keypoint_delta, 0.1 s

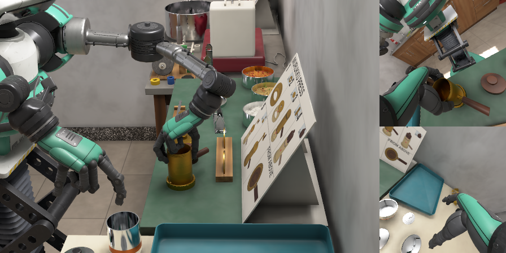R -205 561 873, 0 100 0, 98 0 -20, 96, tips 15 -12 123, 24 105 124, 6 106 125, -10 40 66, -21 39 60. L -59 721 1276, 0 100 0, 100 0 6, 53, tips 20 -11 124, 24 -79 125, 5 -78 123, -10 -43 56, -22 -42 51. Camera 803, -2 45 89, 100 4 0

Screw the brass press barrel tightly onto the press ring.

R502500500500501500500501500t500500500i500500500m500500500r500500500l500500500 L500513501485501491517501516t499457488i498522495m501519495r500500500l501501500
